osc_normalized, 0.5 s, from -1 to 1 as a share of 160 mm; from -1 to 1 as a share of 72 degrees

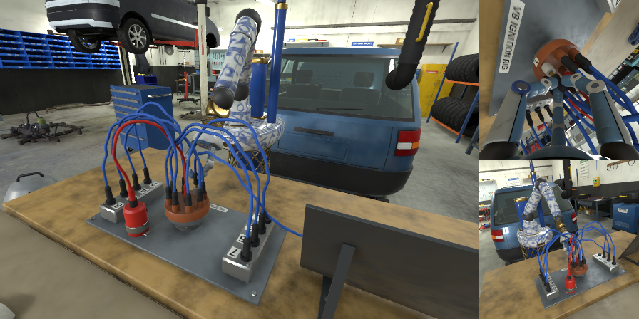R 627 138 138, 61 1 -79, 79 -4 61, 9, tips 0 -11 144, 13 5 145, -13 5 145. Base. Camera 1088 474 432, -84 -37 -39, -41 91 3

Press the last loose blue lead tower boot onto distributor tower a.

[-0.001, 0.004, -0.069, -0.005, 0.006, 0.000, 1.00, 0.000, 0.000, 0.000, 0.000, 0.000, 0.000, 0.000, 0.000, 0.000, 0.000, 0.000, 0.000]
